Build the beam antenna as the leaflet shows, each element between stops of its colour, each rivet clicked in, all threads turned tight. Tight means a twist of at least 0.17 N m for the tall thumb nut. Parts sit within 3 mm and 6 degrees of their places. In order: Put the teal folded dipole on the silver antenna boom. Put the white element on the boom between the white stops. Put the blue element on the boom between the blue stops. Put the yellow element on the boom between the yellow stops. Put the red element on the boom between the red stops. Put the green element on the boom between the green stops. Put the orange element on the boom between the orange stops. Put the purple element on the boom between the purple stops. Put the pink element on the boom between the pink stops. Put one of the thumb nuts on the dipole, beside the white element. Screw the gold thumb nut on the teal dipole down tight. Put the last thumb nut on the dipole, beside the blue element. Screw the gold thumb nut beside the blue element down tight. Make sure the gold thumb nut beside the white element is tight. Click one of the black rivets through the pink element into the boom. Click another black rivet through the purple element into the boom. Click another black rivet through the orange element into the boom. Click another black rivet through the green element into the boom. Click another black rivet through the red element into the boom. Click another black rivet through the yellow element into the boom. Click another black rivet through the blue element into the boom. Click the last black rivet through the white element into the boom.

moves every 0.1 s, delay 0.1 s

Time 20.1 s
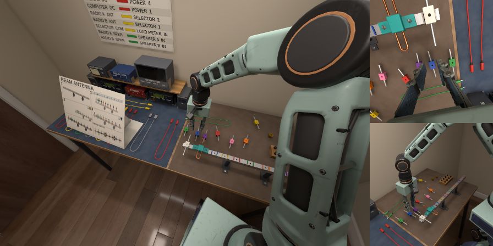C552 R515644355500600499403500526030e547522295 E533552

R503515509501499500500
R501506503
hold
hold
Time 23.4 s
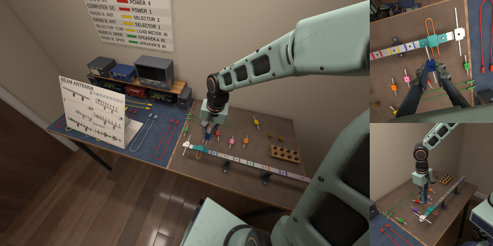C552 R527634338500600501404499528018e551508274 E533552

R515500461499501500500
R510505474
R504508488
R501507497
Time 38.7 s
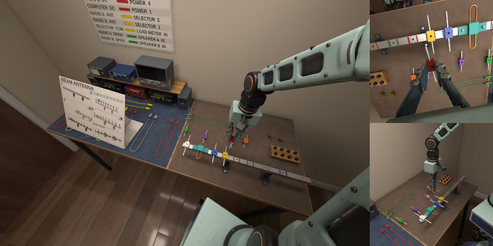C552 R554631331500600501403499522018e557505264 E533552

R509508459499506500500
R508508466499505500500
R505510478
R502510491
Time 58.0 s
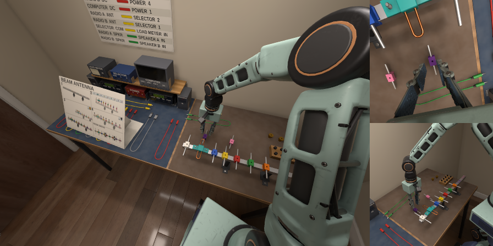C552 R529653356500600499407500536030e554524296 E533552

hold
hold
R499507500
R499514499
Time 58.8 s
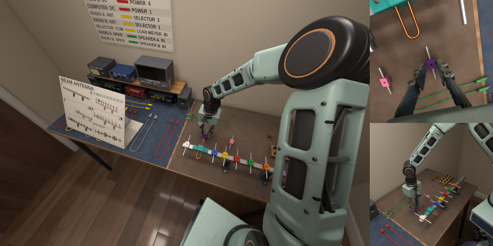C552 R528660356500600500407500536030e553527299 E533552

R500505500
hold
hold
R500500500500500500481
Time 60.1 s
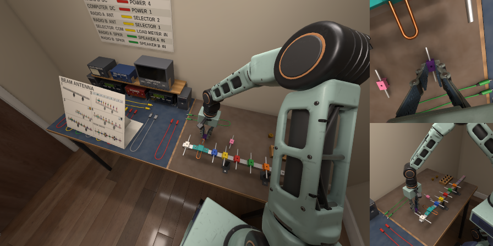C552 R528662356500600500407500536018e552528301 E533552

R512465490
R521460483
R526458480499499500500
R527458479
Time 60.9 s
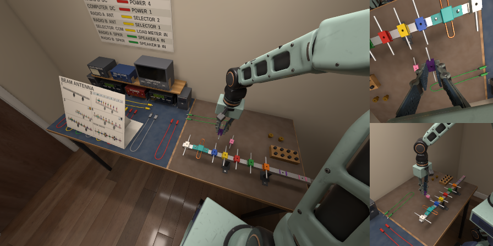C552 R544632344500600501406500535018e557510274 E533552

R526500480
R536501473
R541503469500499500500
R544503467
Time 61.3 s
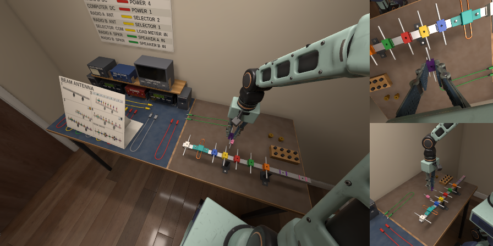C552 R556631335500600500406500534018e559506266 E533552

R543503467
R543503465499499499500
R543503466
R543503467
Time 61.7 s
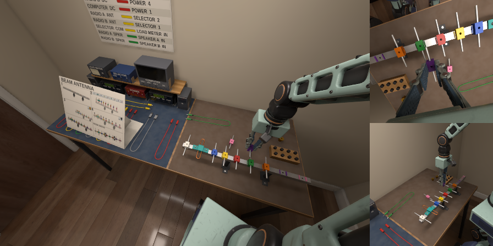C552 R575632321500600501405500532018e559504257 E533552

R543503467500499500500
R544503466
R540503469499499499500
R533503474
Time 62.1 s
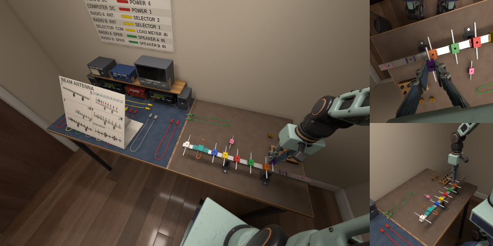C552 R594633307499600501405499531018e562503251 E533552

R521506484
R510509492
R503507498
hold
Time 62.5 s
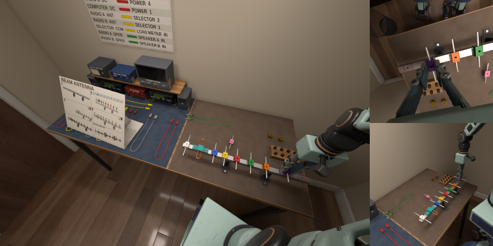C552 R603635299500600500405500531018e565504251 E533552

hold
R500505501
R500509502e510503501
R500509502e509503501
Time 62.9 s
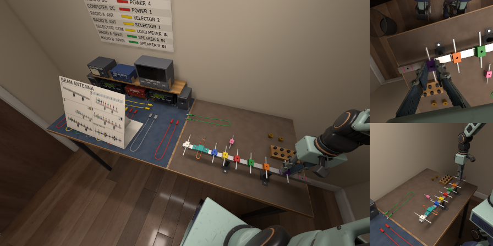C552 R604637299500600500405500531018e566504252 E533552

R500507500
R499506500
R500505500
R500503500
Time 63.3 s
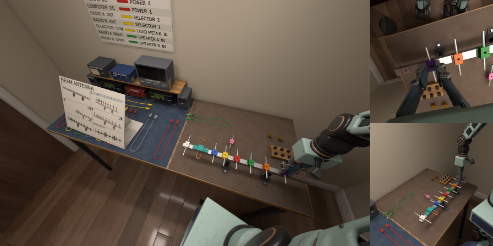C552 R604640299500600500405500531018e569505252 E533552

R500501500
hold
hold
R500500500500500500510
R500500500500500500508
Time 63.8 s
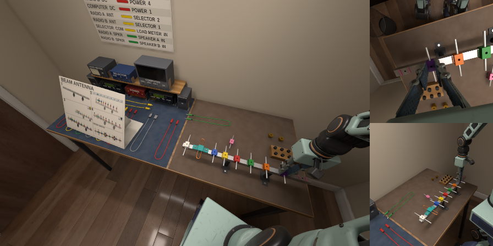C552 R604641299500600500405500531018e570505253 E533552

hold
hold
R500496500
R500487500
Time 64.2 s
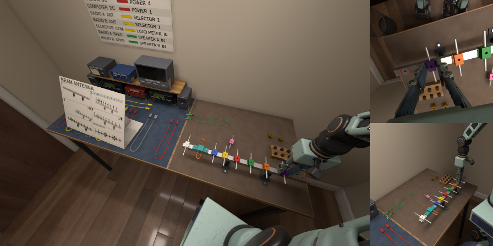C552 R604641299500600500405500531027e570505253 E533552

R495482506500500500503
R487484517500501500500
R479490528500502500500
R473495536500503501500
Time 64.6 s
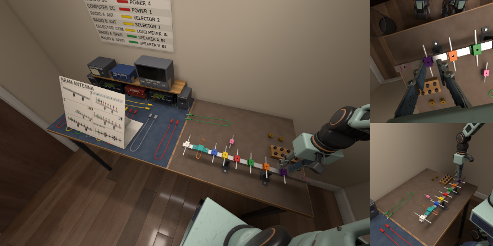C552 R601635303501600500405500531030e565504251 E533552

R469501540500503501500
R468506540500503500500
R468511540501503500500
R469515539501503500500
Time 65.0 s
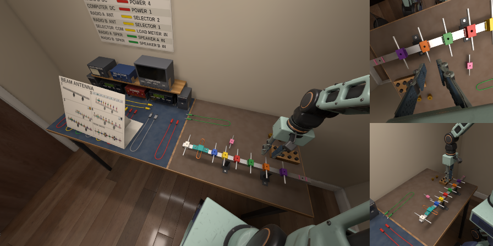C552 R590635316500600499406500535030e566505259 E533552

R471519538501503500500
R472523537501503500500
R473524535501504501500
R473525534501503501500
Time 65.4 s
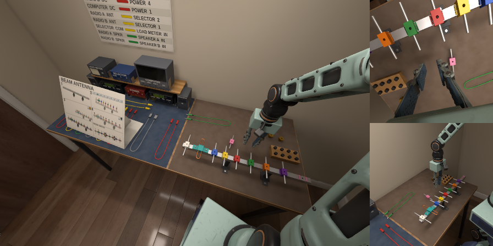C552 R575643335501600500408501540030e568511273 E533552

R478521528501502500500
R484516520501502500500
R491509512
hold
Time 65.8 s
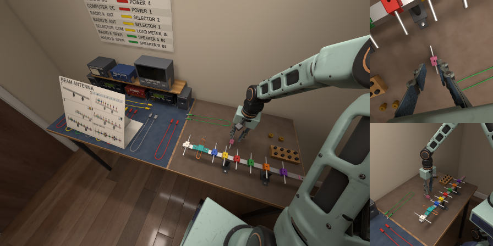C552 R566652347500600500410500544030e567519286 E533552

hold
hold
hold
R499507500
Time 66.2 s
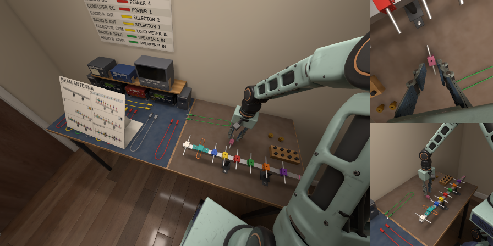C552 R565653348500600500410500544030e567520287 E533552

R499514499
R499517499
R499515500
R499513500
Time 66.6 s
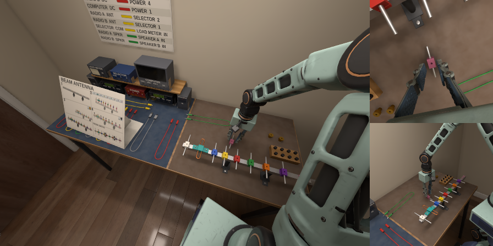C552 R565658348500600500410500544030e567522290 E533552

R500510500
hold
hold
R500500500
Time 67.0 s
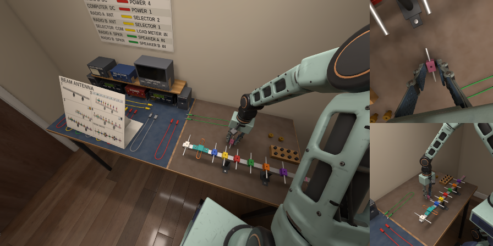C552 R564662348500600500410500544030e567524292 E533552

R500500500500500500481
hold
R500500500
hold
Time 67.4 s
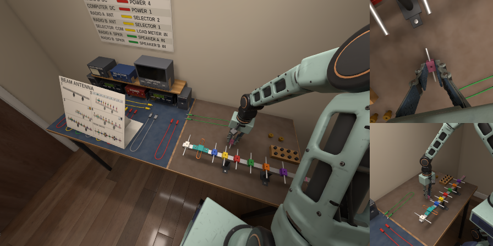C552 R564662348500600500410500544019e567524292 E533552

hold
hold
hold
hold
R501489499
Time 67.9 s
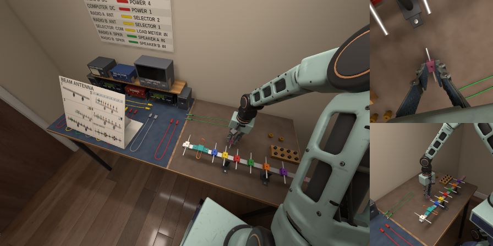C552 R564662348500600500410500544018e567524292 E533552

R504478497
R512469488500499500500
R520466480499498500500
R524463476499498500500
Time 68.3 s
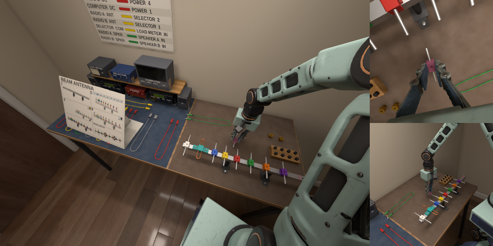C552 R568652344500600501410500543018e567519286 E533552

R527462474499498500500
R528465472500497500500
R531469470499497500500
R532474468499498500500
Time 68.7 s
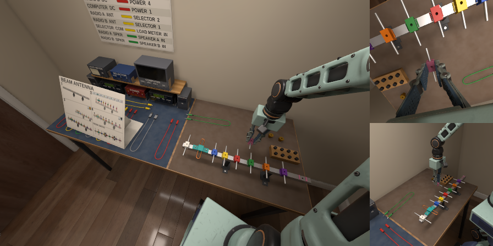C552 R578638335500600501408500540018e567509269 E533552

R535479467499498500500
R536485465499498500500
R538490464499498500500
R538496463499497500500
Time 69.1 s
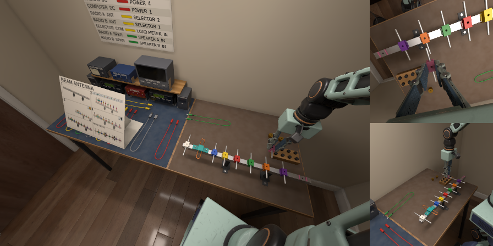C552 R595628318500600501407499536018e565505257 E533552

R538501463
R538505463500498499500
R536508465500497499500
R531512469e516503494
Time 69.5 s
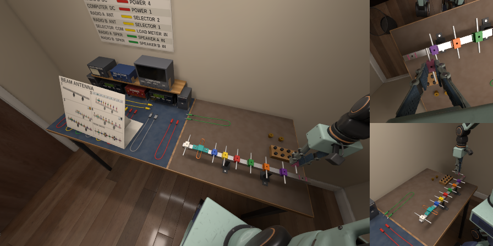C552 R610629304500600501406499534018e566504251 E533552

R526515475499498500500
R516516485
R507514494
R501508498
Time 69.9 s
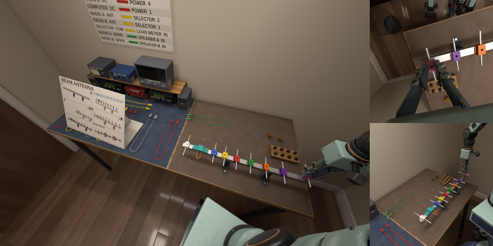C552 R621635294499600500405499531018e573506250 E533552

R500502500500500499500
hold
hold
R500504501
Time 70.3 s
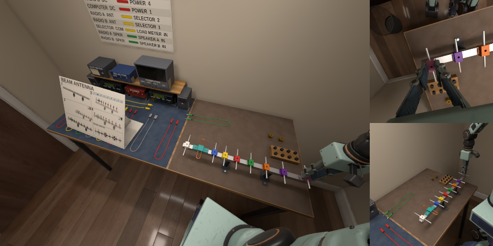C552 R621637293500600500405500531018e575506250 E533552

R500508501
R500509501
R500508500
R500506500
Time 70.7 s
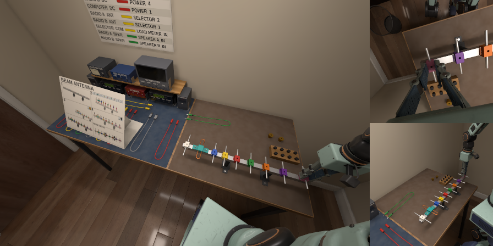C552 R621640294500600500405500531018e576507251 E533552

R500505500
R500503500
hold
hold
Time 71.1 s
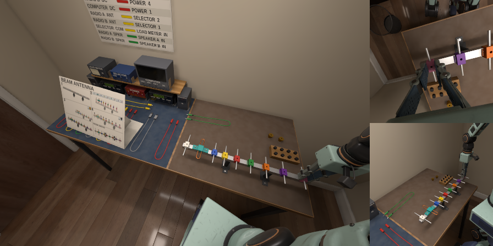C552 R621642294500600500405500531018e578508252 E533552

R500500500500500500510
R500500500500500500508
hold
hold
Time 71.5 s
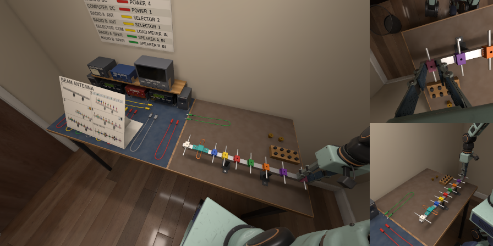C552 R621642294500600500405500531027e578508252 E533552

R500499500
R500493501
R501487503
R503488511
R505492521500500500509
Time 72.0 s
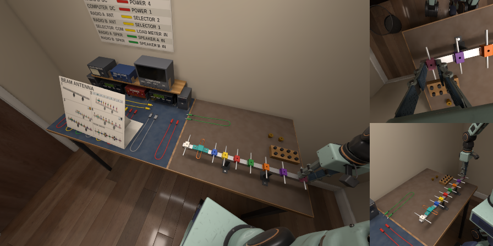C552 R622639294500600500405500531027e576507251 E533552

R507497532
R509501540
R510507544
R511512547
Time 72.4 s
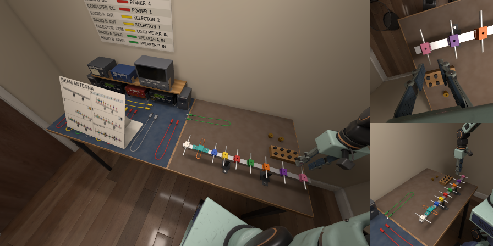C552 R624637305500600500405500531036e580510257 E533552

R511515546
R511516546
R511516547
R511516546
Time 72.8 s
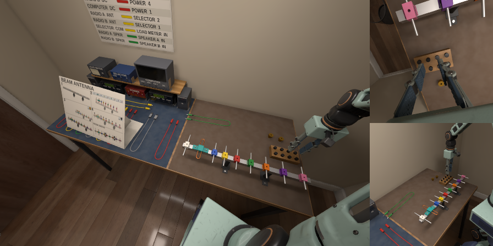C552 R629643327499600499405500531036e589520270 E533552

R510516545
R510515542
R508511531
R505507520
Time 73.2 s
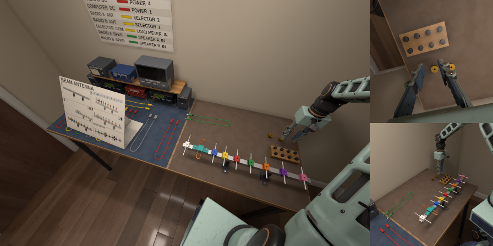C552 R633650347499600499405500531036e595533284 E533552

R502503510
hold
hold
hold
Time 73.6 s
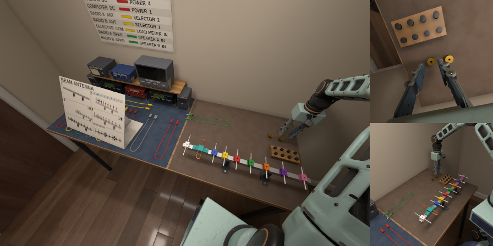C552 R634652353500600500405500531036e596537287 E533552

R501508500
R500516501
R500519501
R500517500
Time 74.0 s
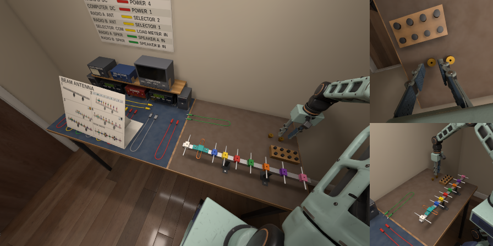C552 R635655353500600500405500531036e597539288 E533552

R500514500
R500512500
R500506500
hold
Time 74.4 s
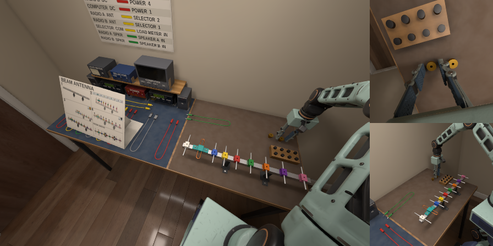C552 R634661353500600500405500531036e598542290 E533552

hold
hold
R500500501500500500480
hold
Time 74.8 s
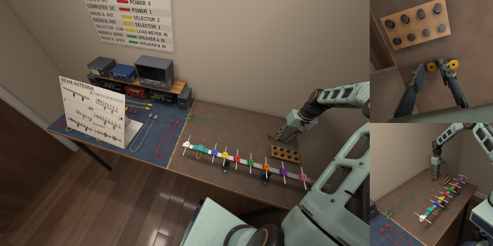C552 R635662353500600500405500531036e598542290 E533552

R500500500
hold
hold
hold
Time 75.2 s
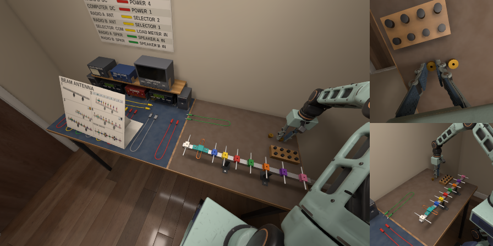C552 R635662353500600500405500531022e598542290 E533552

R500500500500500500492
hold
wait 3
R498490500
R494481499
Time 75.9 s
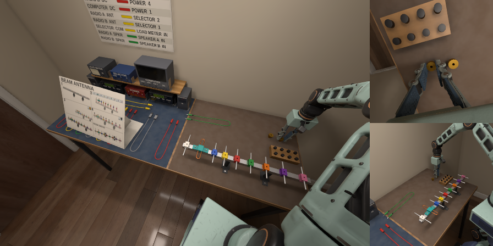C552 R635662353500600500405500531022e598542290 E533552

R480479496
R464483493e483475490
R453483491
R450482490
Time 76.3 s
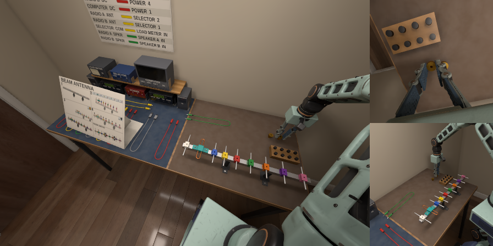C552 R626654351500600501405500531022e593534286 E533552

R448482490
R447482490
R449483490
R449483490
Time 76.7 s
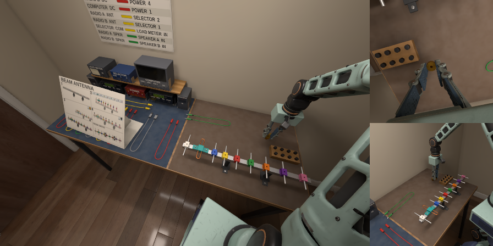C552 R604646346501600501405500531022e581521281 E533552

R447482490
R447482490
R449482491
R448482490
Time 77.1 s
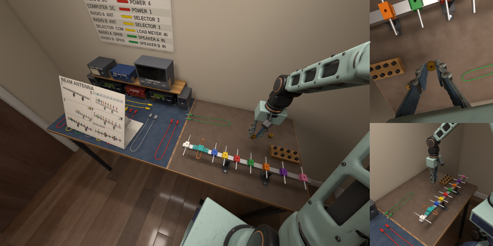C552 R581639342501600501405500531022e568512275 E533552

R447482490
R448483490
R447484490
R446486490
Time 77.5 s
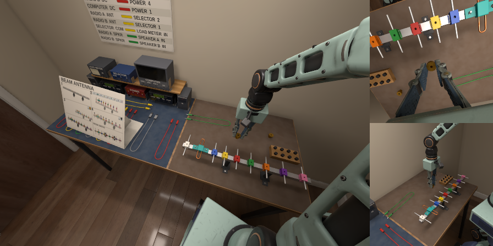C552 R559631337501600500405501531022e557507268 E533552

R446489490
R447492490500500501500
R445498490
R448504490
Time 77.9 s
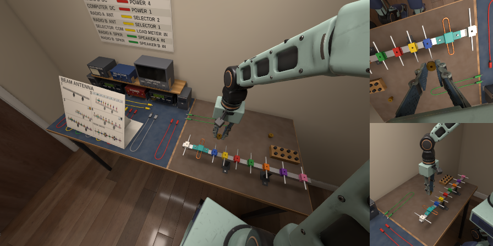C552 R538626333501600500405500531022e549504263 E533552

R452508491
R460510493
R476512496
R489512498
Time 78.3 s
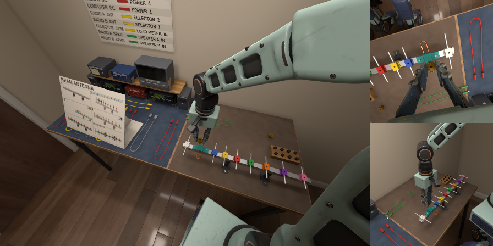C552 R517628329501600500405501531022e544505265 E533552

R497507499
hold
R500500500
hold
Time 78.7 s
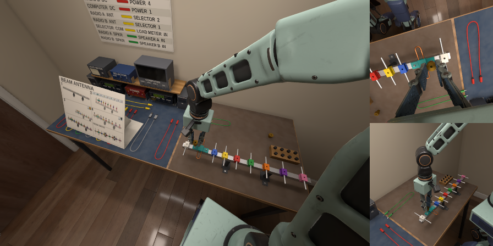C552 R512632328500600500405500531022e544506268 E533552

R500501500
R500506500
R500511499
R500510500
R501505501
